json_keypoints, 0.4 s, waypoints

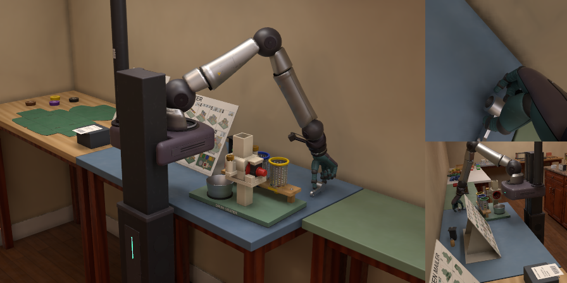R 493 -290 903, -24 -11 -97, 97 6 -24, 32, tips 15 14 124, 16 78 126, 6 44 74, -10 40 66, -21 39 60. Base. Camera -1181 -1453 1759, 66 68 -32, 72 -69 0
{"arm": {"points": [521.2, -276.8, 1019.1, 467.7, -291.4, 909.5, 517.9, -288.5, 896.9], "thumb": [14.7, 13.9, 124.5], "index": [16.2, 78.0, 126.0], "middle": [5.9, 43.6, 74.1], "ring": [-9.9, 40.0, 66.1], "little": [-21.4, 39.0, 59.6]}, "base": [0.0, 0.0, 0.000]}

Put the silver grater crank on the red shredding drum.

{"arm": {"points": [521.4, -320.3, 1015.1, 464.6, -293.5, 909.5, 515.9, -290.5, 896.0], "thumb": [14.6, 13.7, 124.5], "index": [16.2, 80.0, 125.9], "middle": [5.9, 43.7, 74.2], "ring": [-9.9, 39.9, 65.6], "little": [-20.7, 39.1, 59.2]}, "base": [-0.4, 0.0, 0.000]}
